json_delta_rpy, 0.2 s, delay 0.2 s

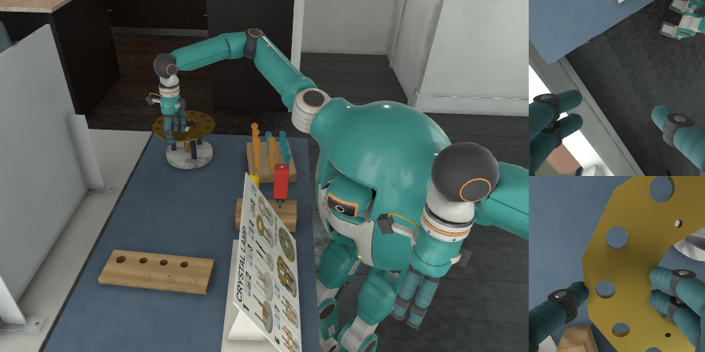R 328 -572 223, 0 0 -100, -77 -64 0, 50, tips 0 -32 145, 12 35 147, -12 35 147. L 399 356 413, 1 0 -100, -96 -28 -1, 60, tips 0 39 145, 12 -38 146, -12 -38 146. Base. Camera 829 515 933, -50 -62 -60, -79 62 2

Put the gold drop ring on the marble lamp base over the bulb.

{"right": {"position": {"x": -19.3, "y": -36.9, "z": -3.7}, "rotation": {"roll": -0.2, "pitch": -0.3, "yaw": -5.7}, "grip": 0.28}}
